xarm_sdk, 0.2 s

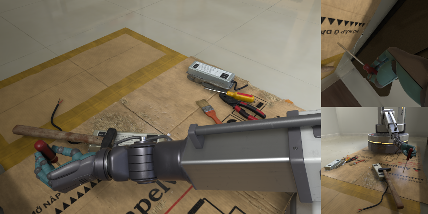R 740 362 185, 100 8 -1, -8 94 -32, 15, tips 16 28 122, 22 59 122, 4 59 123, -12 56 119, -28 54 107. Camera 325 434 655, 51 -53 -68, -72 -69 0
arm.set_servo_cartesian([740.0, 361.6, 184.8, -92.1, 71.4, -87.3])
arm.set_gripper_position(139)
arm.move_thumb(15.6, 28.5, 121.9)
arm.move_index(22.4, 58.9, 122.1)
arm.move_middle(4.4, 58.5, 123.0)
arm.move_ring(-12.4, 56.3, 119.2)
arm.move_little(-27.6, 54.4, 107.1)

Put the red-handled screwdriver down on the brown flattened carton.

arm.set_servo_cartesian([744.2, 372.4, 177.5, -84.2, 66.6, -76.9])
arm.set_gripper_position(3)
arm.move_thumb(17.4, 71.5, 97.9)
arm.move_index(19.0, 31.9, 110.3)
arm.move_middle(5.0, 43.7, 115.6)
arm.move_ring(-11.4, 47.6, 115.5)
arm.move_little(-27.6, 54.2, 107.5)
